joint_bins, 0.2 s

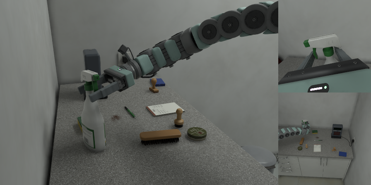R joints -86 30 16 -7 85 -22 66, 231 820 202, -54 80 -26, 83 56 0, 76. Torso joints 375. Base. Camera -506 670 471, 94 -1 -34, -2 -100 -1

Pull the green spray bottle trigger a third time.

128 128 128 128 128 128 127 104 128 128 128 128
